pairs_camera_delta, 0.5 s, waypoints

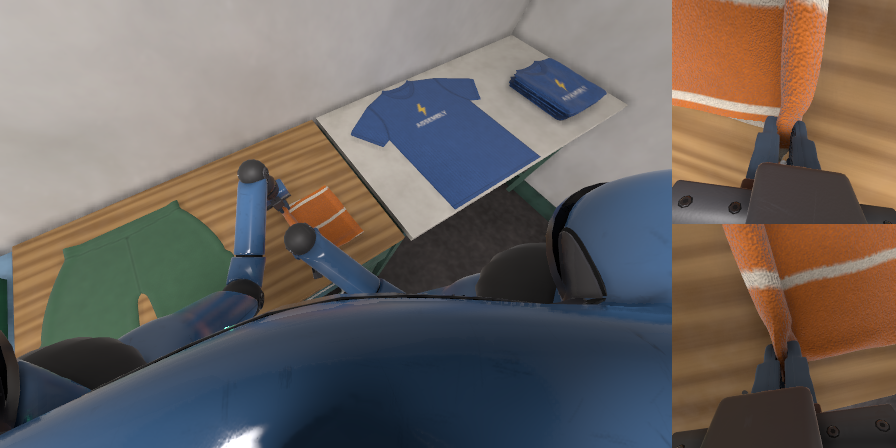R -81 74 776, 1 18 98, 84 -54 9, 8. L -184 -59 838, 16 33 93, -84 55 -5, 14. Base. Camera 959, 0 -43 -90

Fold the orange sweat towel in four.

R: position x=+38 y=-31 z=-7 rotation rx=-0.1 ry=-4.7 rz=+2.2 grip=-4 | L: position x=+39 y=-32 z=-7 rotation rx=-0.8 ry=-3.5 rz=+1.7 grip=-7 | base forward=-1 left=+0 turn_left=+0.0
